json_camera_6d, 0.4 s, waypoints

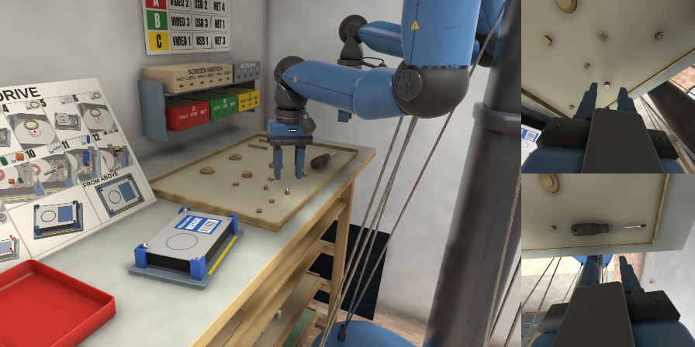R 236 -161 1017, -2 94 35, 38 -32 87, 40. L 64 -2 846, -1 93 36, 99 -4 14, 39. Base. Camera 360, 2 -93 -36
{"right": {"position": [0.236, -0.161, 1.017], "rotation": [-0.925, -0.150, 0.350, 0.380, -0.321, 0.867], "gripper": 0.040}, "left": {"position": [0.064, -0.002, 0.846], "rotation": [-0.147, -0.353, 0.924, 0.989, -0.039, 0.143], "gripper": 0.039}, "base": [0.000, 0.000, 0.000]}

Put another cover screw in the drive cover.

{"right": {"position": [0.236, -0.161, 1.016], "rotation": [-0.925, -0.150, 0.350, 0.380, -0.321, 0.867], "gripper": 0.040}, "left": {"position": [0.062, 0.031, 0.852], "rotation": [-0.148, -0.355, 0.923, 0.989, -0.040, 0.143], "gripper": 0.019}, "base": [0.000, 0.000, 0.000]}
